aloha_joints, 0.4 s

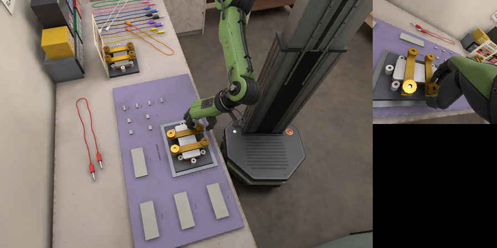R joints -20 36 100 -91 110, 271 -463 70, -1 1 -100, -19 -98 -1, 37, tips 15 21 124, 24 73 125, 6 73 126, -10 40 66. Torso joints 921. Base. Camera 651 -512 728, -51 0 -86, 0 100 1
[-0.347, 0.634, 1.746, -1.586, 1.926, 0.39, 0.015, 0.021, 0.124, 0.024, 0.073, 0.125, 0.006, 0.073, 0.126, -0.010, 0.040, 0.066, 0.921, 0.000, 0.000, 0.000]

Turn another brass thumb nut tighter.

[-0.503, 0.729, 1.828, -1.303, 1.718, 0.39, 0.015, 0.021, 0.125, 0.024, 0.073, 0.125, 0.006, 0.073, 0.126, -0.010, 0.040, 0.066, 0.921, 0.000, 0.000, 0.000]
